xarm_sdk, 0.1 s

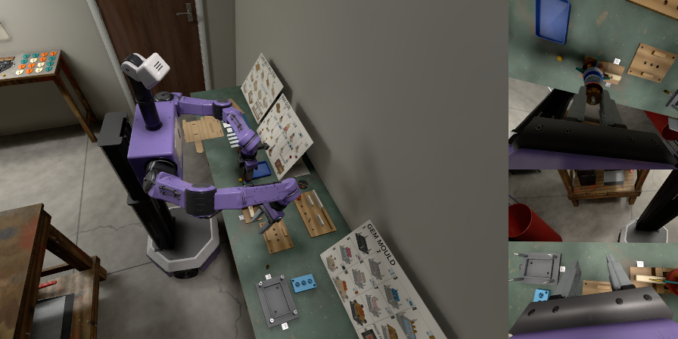R 431 -404 205, -53 -19 -82, -33 94 0, 49. L 426 -159 233, 0 0 -100, 23 -97 0, 27. Base. Camera 296 -880 1171, 13 61 -78, 99 -16 4
right.set_servo_cartesian([431.4, -403.8, 204.5, -179.7, -34.5, -160.7])
right.set_gripper_position(439)
left.set_servo_cartesian([425.7, -159.2, 233.0, 180.0, -0.1, 13.2])
left.set_gripper_position(242)
base.move(0.0, 0.0, 0.0)

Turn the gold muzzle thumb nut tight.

right.set_servo_cartesian([431.2, -403.7, 204.7, -179.7, -34.5, -160.7])
left.set_servo_cartesian([425.9, -159.5, 232.9, 180.1, 0.0, 13.2])
left.set_gripper_position(0)
